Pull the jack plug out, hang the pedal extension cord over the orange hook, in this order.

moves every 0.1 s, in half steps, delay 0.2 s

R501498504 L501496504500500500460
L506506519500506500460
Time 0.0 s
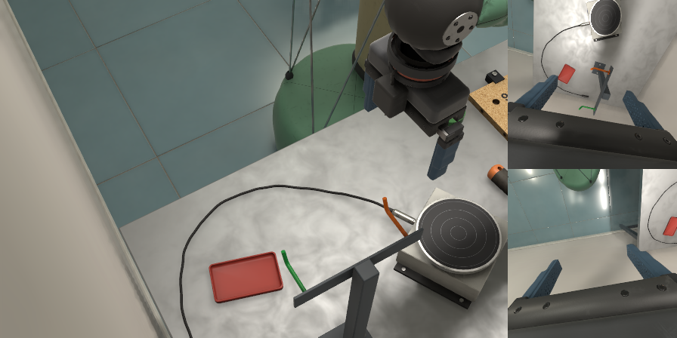C557 R444645507500600500553500415110e400612624 L533666367500600500553500415110e639629435

L516522540500516500460
L526540562500526500460
L533552577500534500466e552554507
L532562584500538500500e553554511
L529566578500538500500e547548512
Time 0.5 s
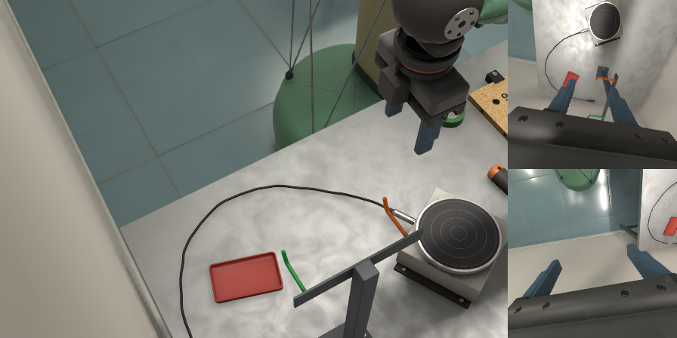C557 R444645507500600500553500415110e400612624 L536672376500600500542500409046e645635436

L525574571500538500500
L524576561500538500500
L522580551500538500500
L518582541502538498500
L514590532502540498500
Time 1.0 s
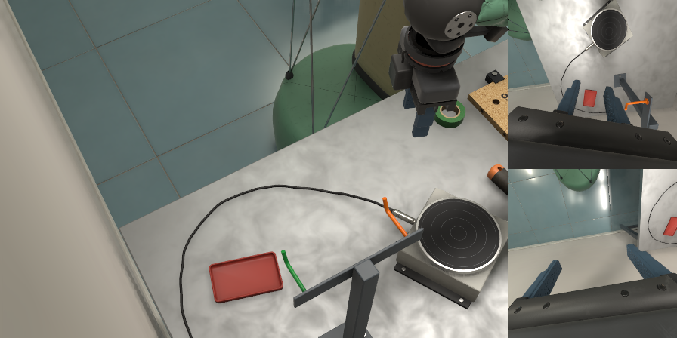C557 R444645507500600500553500415110e400612624 L544693394499600499505499400040e661648442

L510592522500540500500
L509598515500540500500
L507600507500538500500
L505606503500538500500
L504604501500538500500
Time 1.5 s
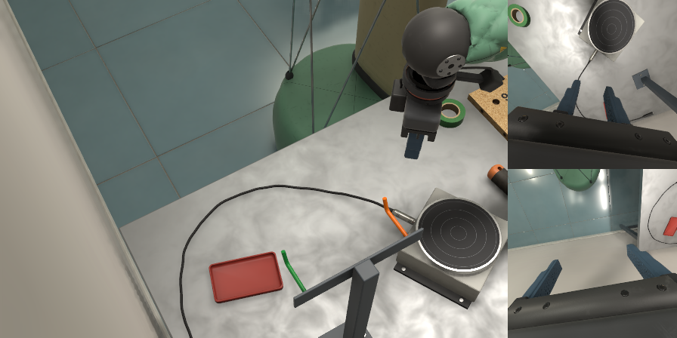C557 R444645507500600500553500415110e400612624 L546719399500600500470500405040e664653443

L504606501498534500500
L506606499498530500500
L508604499500520500500
L508604499500510500500
L507586497
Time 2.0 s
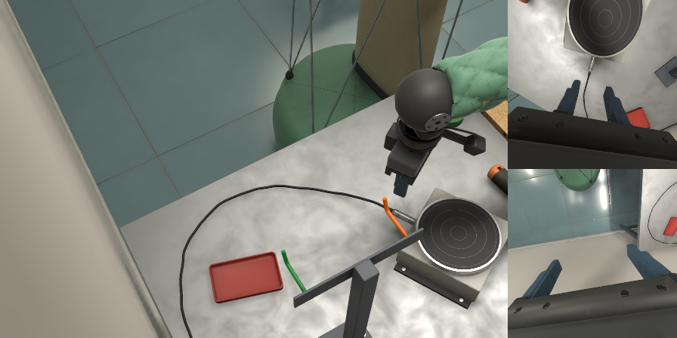C557 R444645507500600500553500415110e400612624 L548747398500600500445501417040e662657439

L506564499
L504534501
L502512502
hold
hold
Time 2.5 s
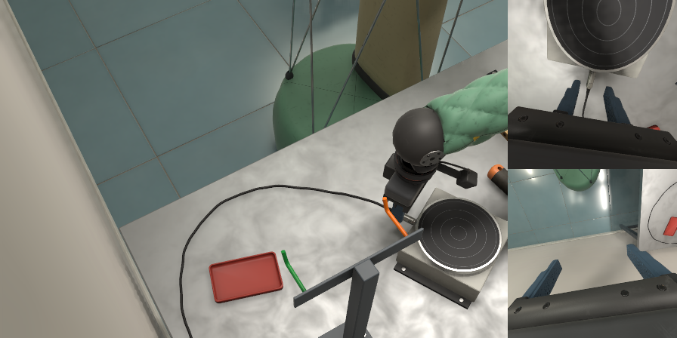C557 R444645507500600500553500415110e400612624 L549763398500600500444500417040e660659435

hold
L500496502
hold
L501492504
hold
L501494504
hold
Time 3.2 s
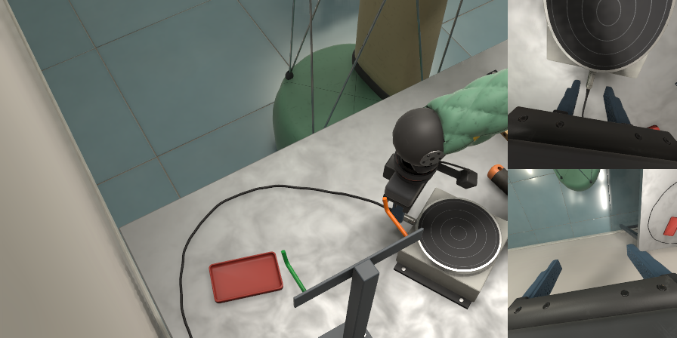C557 R444645507500600500553500415110e400612624 L549762398500600500444500417040e660659435

hold
L503512504500498500500
L505528505
L503536506
L503534506
L503530504
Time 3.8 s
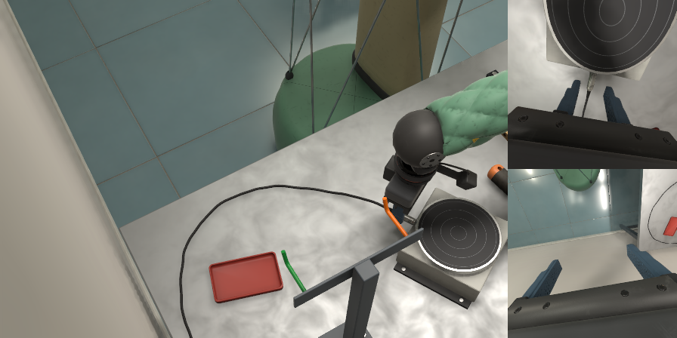C557 R444645507500600500553500415110e400612624 L549765398500600500445500417040e659660435

L500524502
hold
L501502504
hold
hold
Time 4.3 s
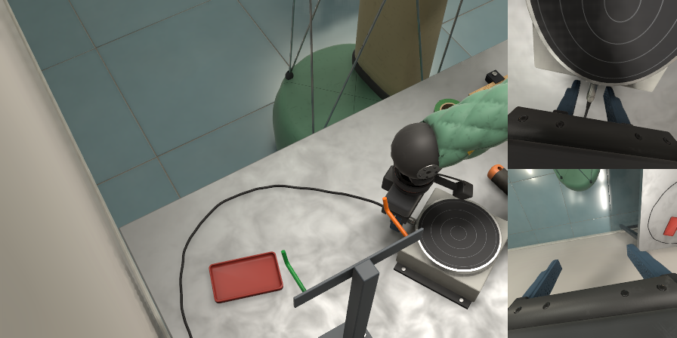C557 R444645507500600500553500415110e400612624 L549773398500600500445500417040e658662432

L500498502500500500460
hold
hold
hold
hold
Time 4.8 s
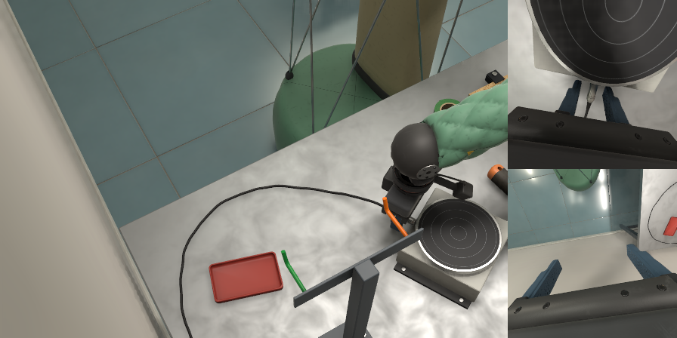C557 R444645507500600500553500415110e400612624 L549773398500600500445500417015e658662432

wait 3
L491494508
L480494514
L471494520498500502500
L468494524
L462494527500500502500
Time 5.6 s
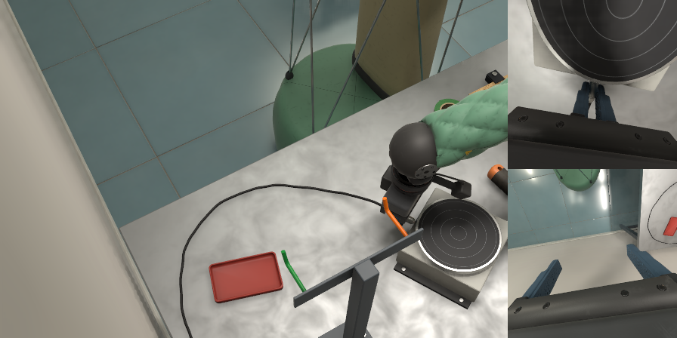C557 R445645507500600500553500415110e400612624 L548773399501600500445500416012e657663431

R501498504 L462498527e483542473
L475510519
R504496501 L486520511
L495524505
L499520504
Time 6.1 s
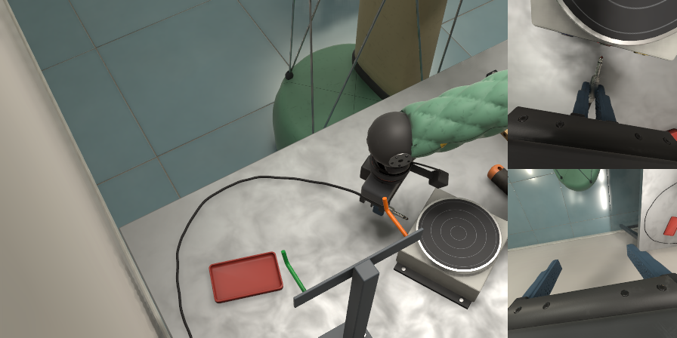C557 R444645507500600500553500415110e400612624 L540774404500600500445500416012e654669427

L501512504
hold
R501498504
hold
L500496502500500500520
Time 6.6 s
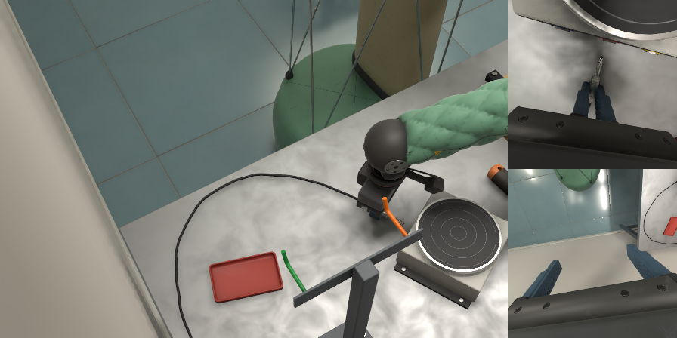C557 R444645508500600500553500415110e400612624 L539778405500600500445500416012e653671426

hold
hold
hold
L500494502
L500480502
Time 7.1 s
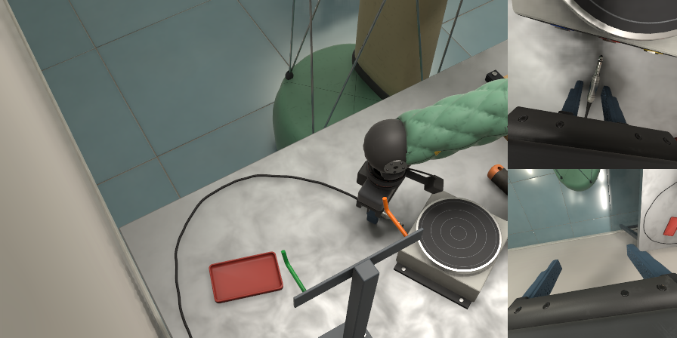C557 R444645507500600500553500415110e400612624 L539778405500600500445500416032e653671426

L500462502500498500500
L500446502500488500500
L498438502500476500500
L490438502498468500500
L476450504500464500500
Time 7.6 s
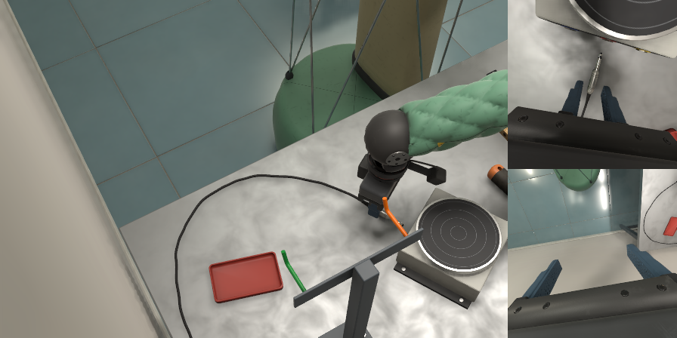C557 R444645507500600500553500415110e400612624 L539769405500600500453500412032e655668428

L452466505500462500500
L429480503500462500500
L419492503500464500500
L417498503500462500500
L416502506500462500500
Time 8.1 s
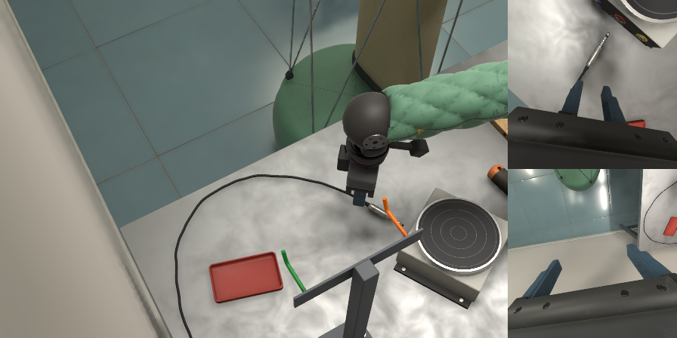C557 R444645507500600500553500415110e400612623 L526761405500600500483500401032e648678421

L418502507500462500500
L418500507500462500500
L416500506498462500500
L415502504498462500500
L418502505500462500500e408586466
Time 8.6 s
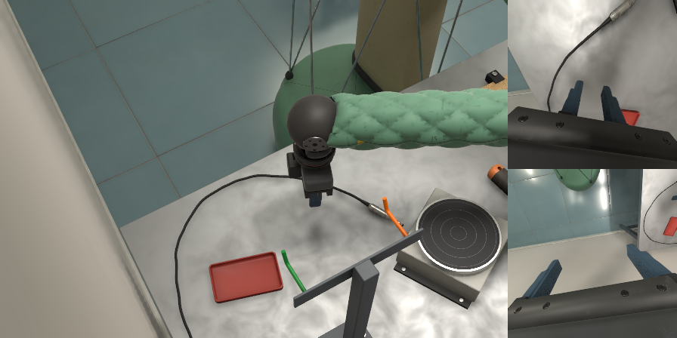C557 R444645507500600500553500415110e400612624 L507762406500600500514500401032e634697410

L418502505500462500500e405580471
L418500505498464500500
L416502506498462502500
L417500503500462502500
L418500505500462500500
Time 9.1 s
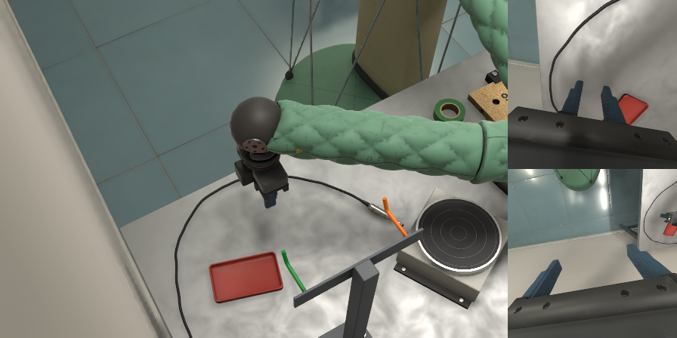C557 R444645507500600500553500415110e400612624 L483764407500600500550500413032e608722402

L418502505498464500500
L420508505498464500500
L425514504500462500500
L434526504500462500500
L444536504498462500500
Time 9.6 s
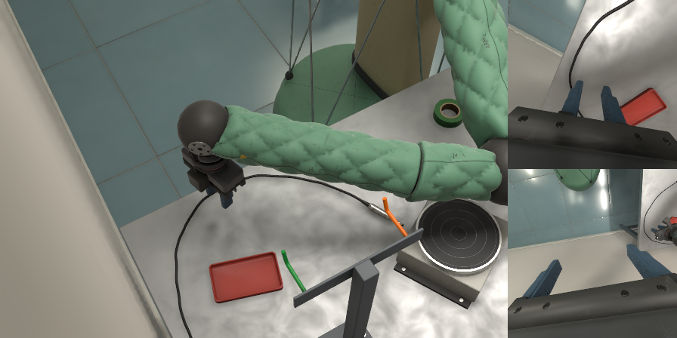C557 R444645507500600500553500415110e400612624 L462766407500600501576500435032e585735400

L460540503498468500500
L472538503498476502500
L486522503500486502500
hold
L501498504500500500500
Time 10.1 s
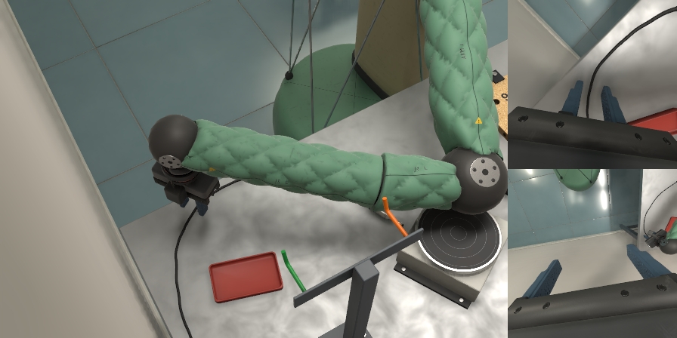C557 R444645507500600500553500415110e400612624 L452775408500600500590500455032e576742402

hold
hold
hold
L501496504e493490495
Le496474491
L500492500e495458487
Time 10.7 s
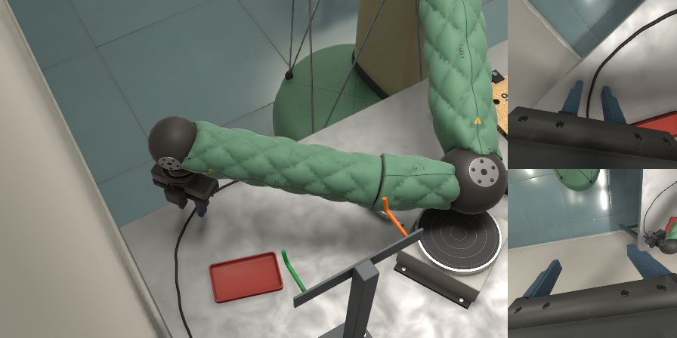C557 R444645507500600500553500415110e400612623 L451776408500600500590500456032e576741401

Le498460488
Le496460489
Le494460489
Le496462491
Le492464491
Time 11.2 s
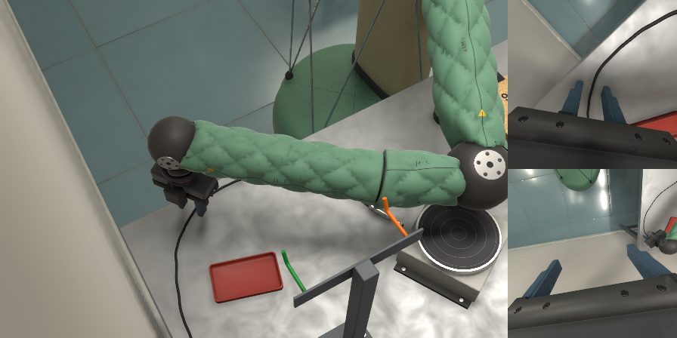C557 R444645507500600500553500415110e400612624 L451776408500600500590500455032e577730398

Le492462491
L502496502e491470494
hold
hold
hold
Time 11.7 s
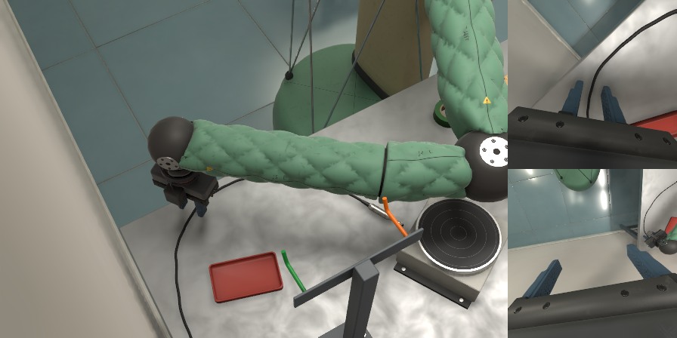C557 R444645507500600500553500415110e400612624 L452776408500600500590500456032e577721396

L501498504
L501502504500502500500
L501506504500504500500
L501508504
L500508502498504500500
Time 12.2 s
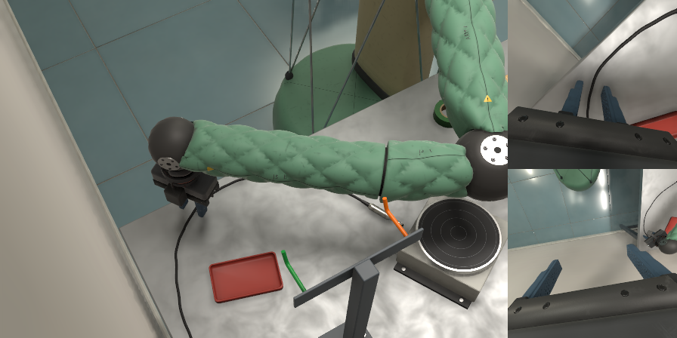C557 R444645507500600500553500415110e400612624 L452777408500600500589500454032e577721396

L500506502
L500506502500502500500
L500506502
L500506502
L500496502
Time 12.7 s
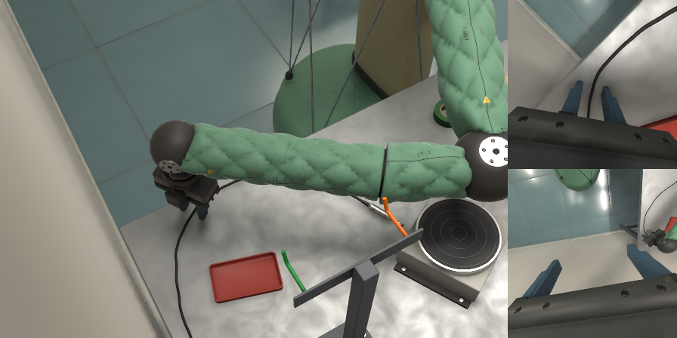C557 R444645507500600500553500415110e400612624 L452779408500600500588500453032e577722396

hold
hold
hold
hold
hold
hold
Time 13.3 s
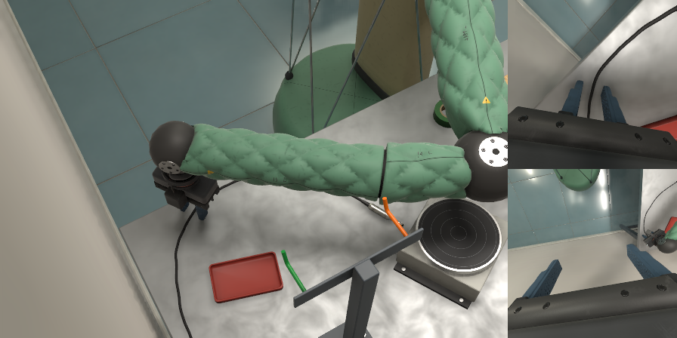C557 R444645507500600500553500415110e400612624 L452779408500600500588500453032e577722396

hold
hold
L500494502500500500468
hold
hold
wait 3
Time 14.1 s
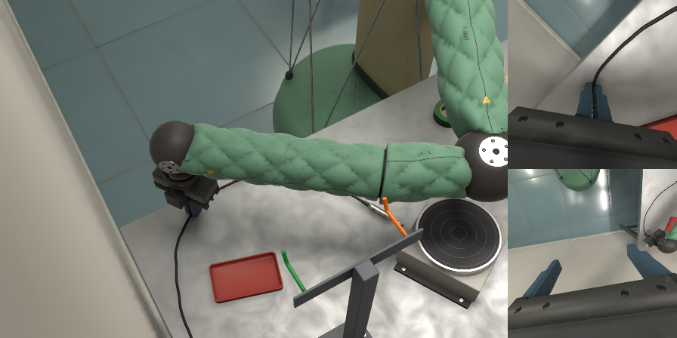C557 R444645507500600500553500415110e400612624 L452779408500600500588500453004e577722396

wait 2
L501468504500506500500
L504438501500512500500
L516410497498518500500
L531404492498520500500
L552406482500522500500
L569422475502522500500
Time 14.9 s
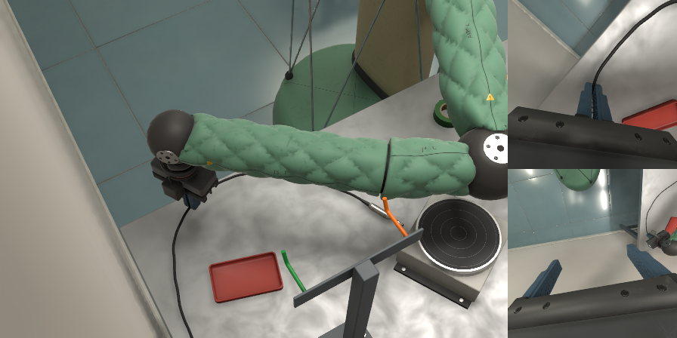C557 R444645507500600500553500415110e400612624 L453766407500600500583500444004e580717396

L578434471500522500500
L582440470500522498500
L584442470500520498500e571468511
L586440470500520498500e570464513
L584442470500520500500
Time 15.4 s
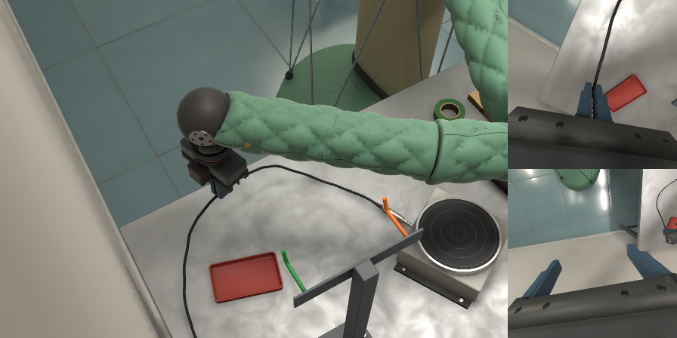C557 R444645507500600500553500415110e400612624 L472748400500600500570500429004e599708398

L586442470500520500500
L586440468500520500500
L584438468500522498500
L576436470500520498500
L568434471500518500500
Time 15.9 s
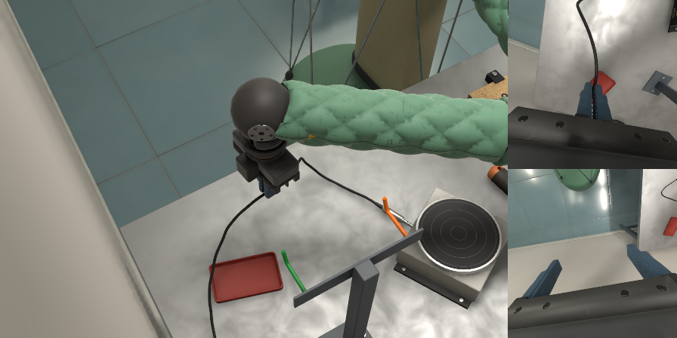C557 R445645507500600500553500415110e400612624 L493734391499600500557500418004e619700403

L556438475500514500500
L543448482
L536452483
L532452484
L532450484
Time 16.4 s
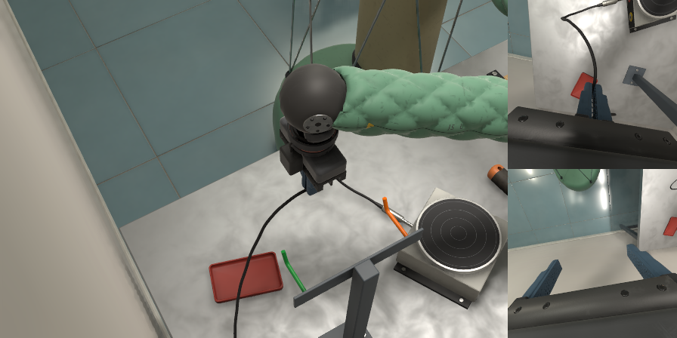C557 R444645507500600500553500415110e400612624 L508719384500600500547500412004e629696407

L530450484
L526448485
L524448485
L524446485
L524448485
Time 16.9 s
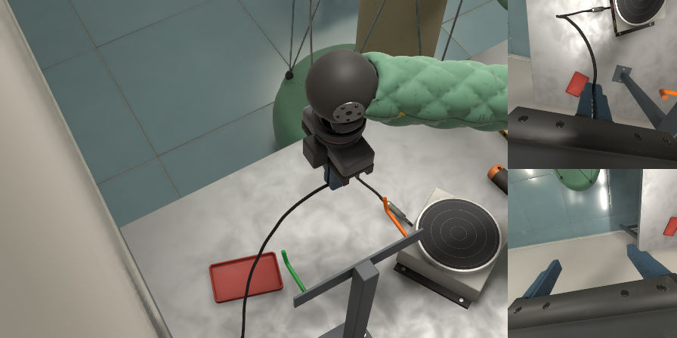C557 R444645507500600500553500415110e400612624 L516707379500600500547500412004e631695408

L522452488
L519458490
L511472494
hold
hold
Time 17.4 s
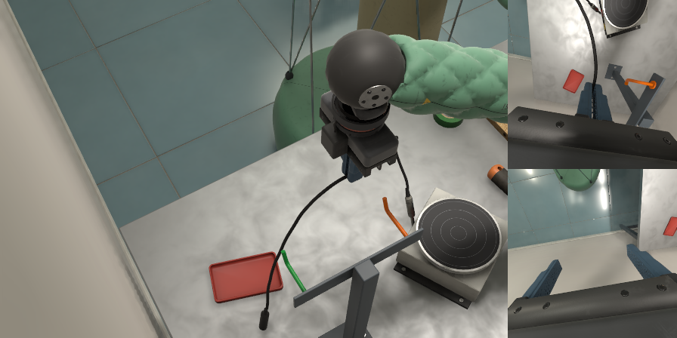C557 R444645507500600500553500415110e400612624 L521696375500600500547500412004e630694408

hold
hold
hold
L501496506
hold
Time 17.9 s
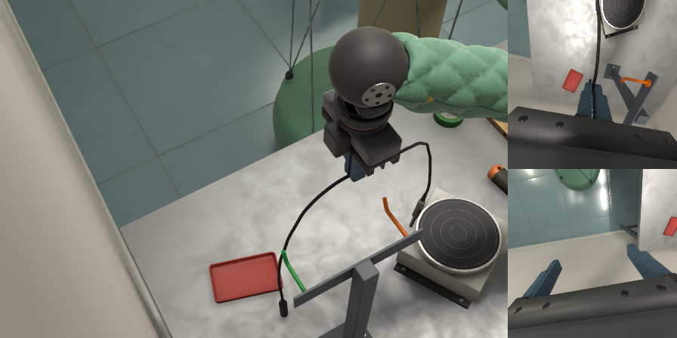C557 R444645507500600500553500415110e400612624 L521696375500600500547500412004e630694408

hold
hold
hold
hold
hold
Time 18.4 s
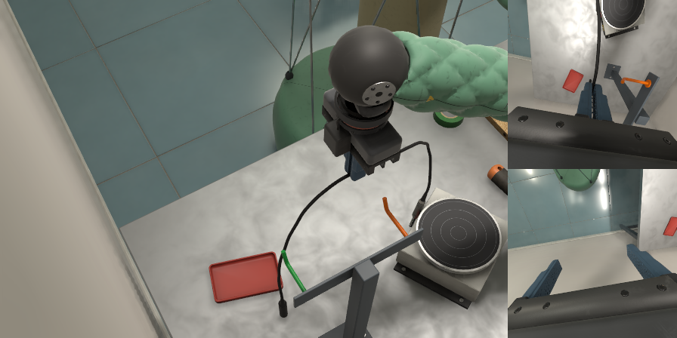C557 R444645507500600500553500415110e400612624 L521696375500600500547500412004e630694408

hold
hold
hold
hold
hold
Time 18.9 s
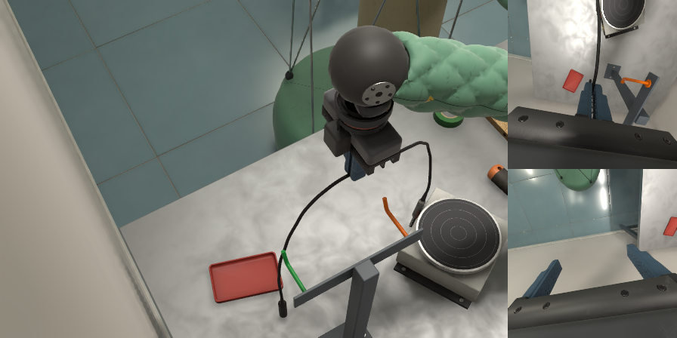C557 R444645507500600500553500415110e400612624 L521696375500600500547500412004e630694408

hold
hold
hold
L511496482
L523496461
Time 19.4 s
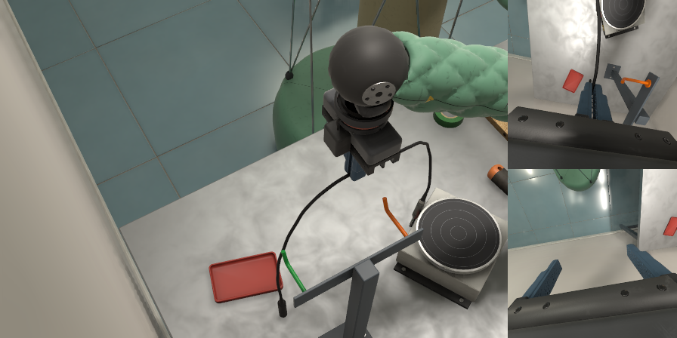C557 R444645507500600500553500415110e400612624 L521696375500600500547500412004e630694408

L529498450
L529498448
L527498448498502500500
L526502452
L518512468
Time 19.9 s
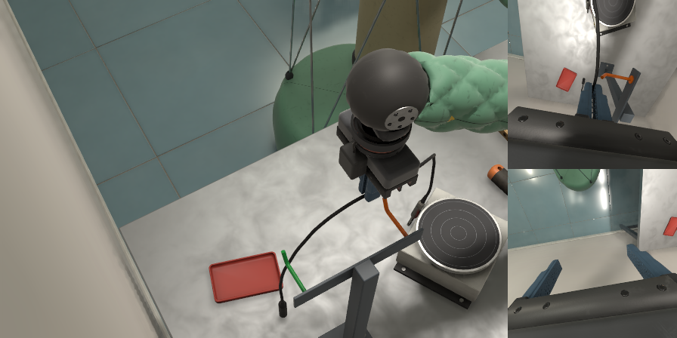C557 R444645507500600500553500415110e400612624 L527696364500600501547501411004e632694409

L511520484
L505526495
L502524502
L501514504
hold
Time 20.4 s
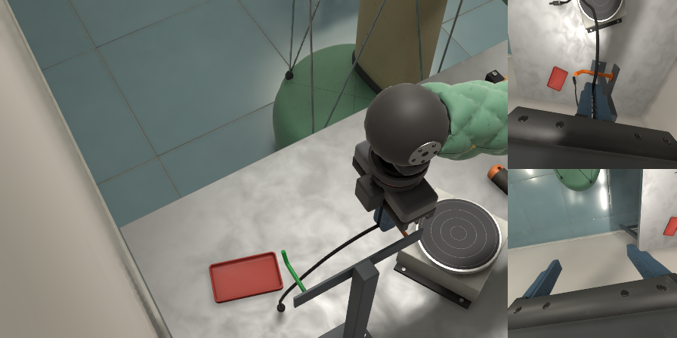C557 R444645507500600500553500415110e400612624 L530701357500600500546500411004e635694411

hold
hold
hold
hold
hold
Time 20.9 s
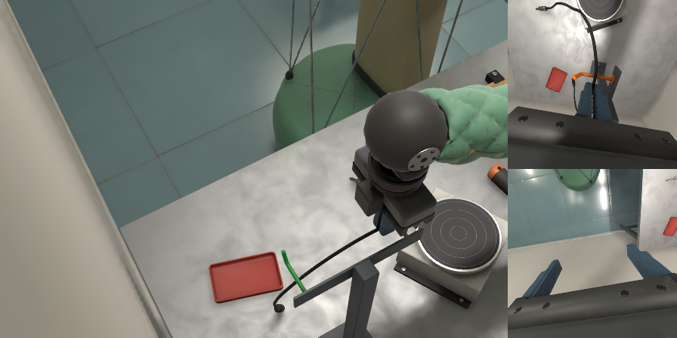C557 R444645507500600500553500415110e400612624 L530703357500600500546500411004e635694411

hold
hold
hold
hold
hold
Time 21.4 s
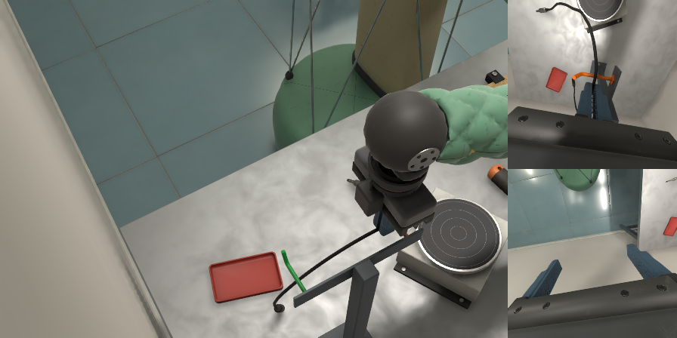C557 R444645507500600500553500415110e400612624 L530703357500600500546500411004e635694411

hold
hold
hold
hold
hold
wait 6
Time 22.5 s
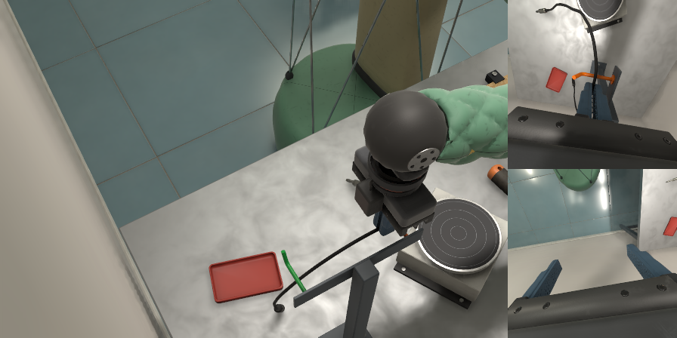C557 R444645507500600500553500415110e400612624 L530703357500600500546500411004e635694411

hold
hold
hold
hold
L500498502
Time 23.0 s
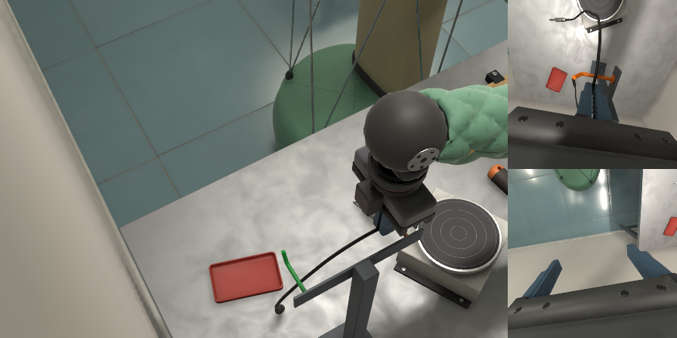C557 R444645507500600500553500415110e400612624 L530703357500600500546500411004e635694411

hold
hold
hold
hold
L501498504500500500512
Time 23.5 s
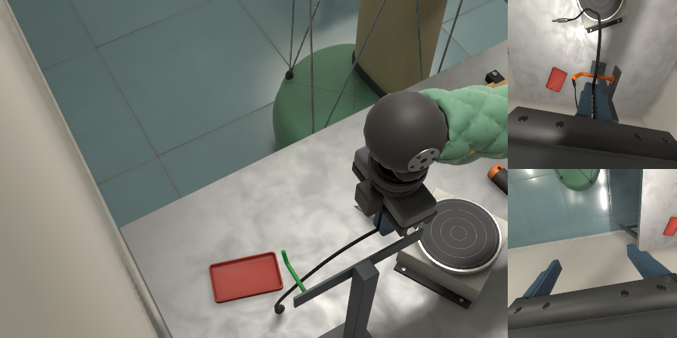C557 R444645507500600500553500415110e400612624 L530703357500600500546500411004e635694411

hold
hold
hold
hold
hold
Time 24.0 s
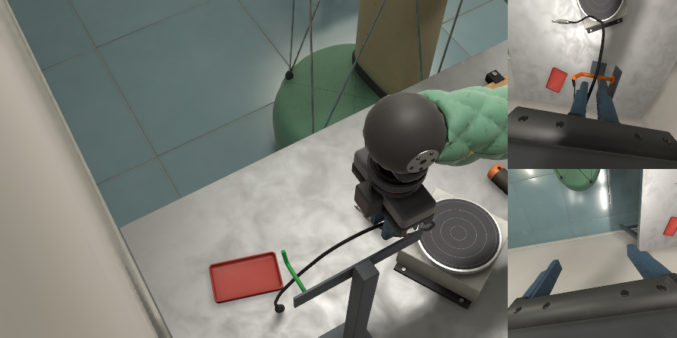C557 R444645507500600500553500415110e400612624 L530703357500600500546500411016e635694411

hold
L500482502
L500462502
L501458504
L501472504
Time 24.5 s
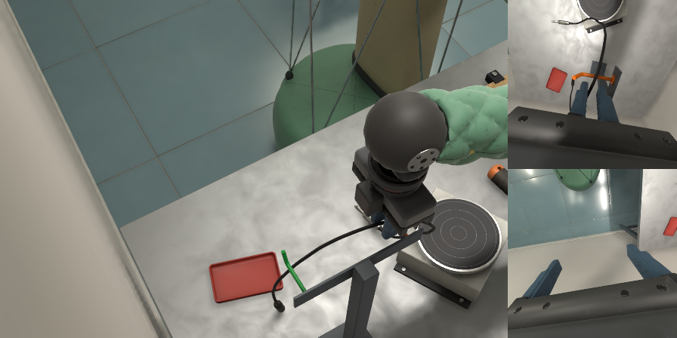C557 R444645507500600500553500415110e400612624 L530702357500600500546500411016e635694410

L501486504
L501490504
L501490504
L501488504
L499488504e489498496
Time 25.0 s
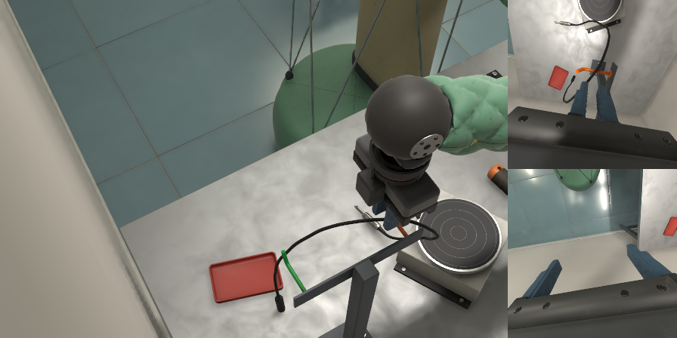C557 R444645507500600500553500415110e400612624 L530696357500600500546500411016e632694409

L499488504e489496496
L499488504e489498496
Re499504486 L499490504e491496496
L499490504e489496496
L499486504e489494498
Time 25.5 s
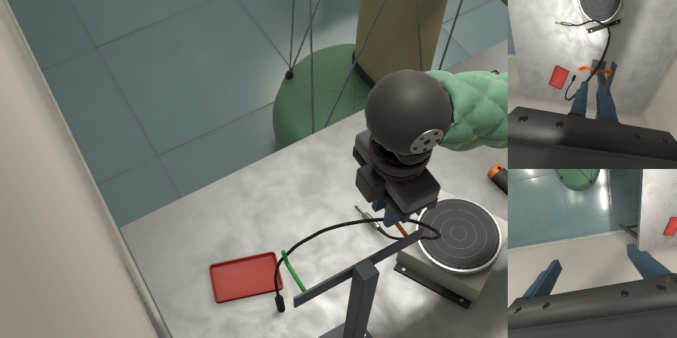C557 R444645507500600500553500415110e400612624 L529694358500600500546500411016e632693409

L499486506e489494498
L501488506e491496498
L503490504e491498498
Re501504486 L499488506e494486499
L495486515e492484499
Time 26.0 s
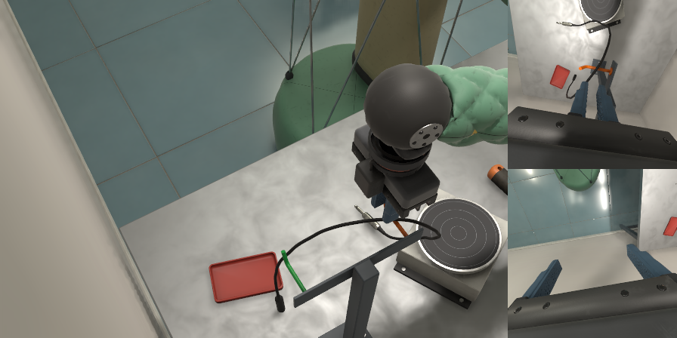C557 R444645507500600500553500415110e400612624 L529692358500600500546500411016e631692409

L490480524e492480499
L486472533e491476498
L485470537e492470499
L474470558e491472498
L459472585e487470496
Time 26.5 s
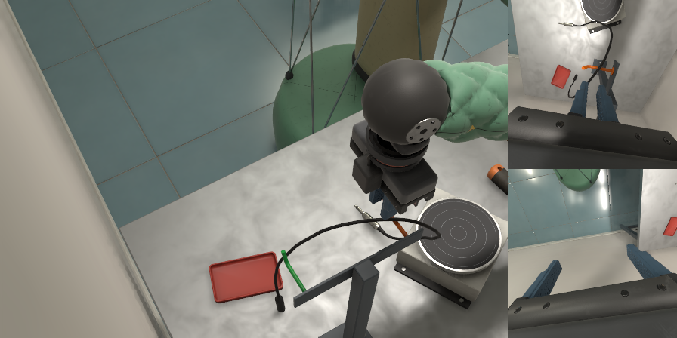C557 R444645507500600500553500415110e400612624 L528691360500600500546500411016e631690409

L447476608e485470495
L444476612
L454482590
R501498504 L471492560
L484494535
